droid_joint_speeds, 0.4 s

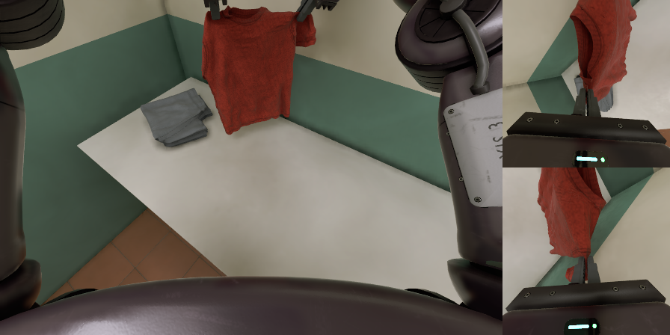R joints 117 0 -143 17 -43 65 36, 787 -139 451, 46 33 -82, 82 20 54, 4. L joints 131 -4 -128 39 -73 31 57, 717 90 476, 54 8 -84, -81 -20 -54, 3. Torso joints 737. Base. Head 0 54. Camera 131 0 637, 58 0 -82, 0 -100 0

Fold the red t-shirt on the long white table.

[-0.04, 0.10, 0.19, 0.14, -0.03, -0.17, -0.23, 0.94, -0.05, 0.07, 0.11, 0.23, 0.01, -0.27, 0.26, 0.99, 0.000, 0.000, 0.000, 0.000, 0.00, 0.00]
